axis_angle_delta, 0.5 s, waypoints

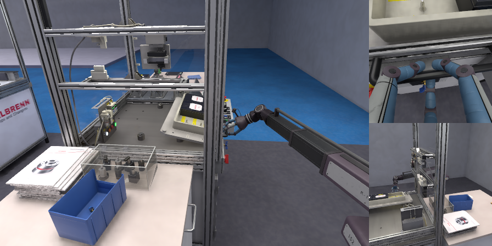R 530 -781 18, 82 -12 -56, -40 -82 -41, 18, tips 0 -19 146, 16 2 145, -13 8 145. Camera 608 503 669, 12 -90 -43, -99 -12 -3

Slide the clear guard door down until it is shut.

position: 0.0 -0.1 0.4; rotation: -0.31 -0.95 -0.09 1.3; gripper: 7.2; thumb: 0.0 -2.4 0.0; index: 2.2 2.1 0.1; middle: -2.4 1.3 0.2
